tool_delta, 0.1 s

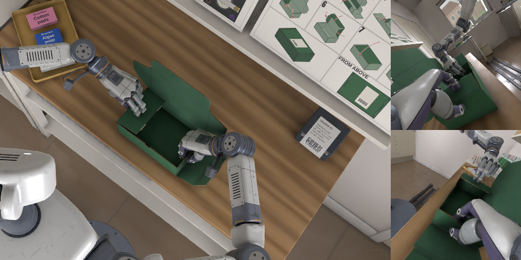R 83 1489 448, -18 97 -14, -82 -7 57, 0, tips 15 37 124, 24 52 125, 6 50 125, -10 43 56, -21 42 50. L -84 1437 582, 36 89 -27, -73 45 51, 37, tips 15 -21 125, 23 -73 125, 6 -74 125, -10 -40 66, -21 -39 59. Base. Camera 2385, 7 94 34, 100 -7 0

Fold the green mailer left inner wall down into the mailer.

R499498507500502501500t499511496i500498499m500494497r500500500l500500501 L499504515485500500499t500500500i500501500m500501500r500500500l500500499 B500500500
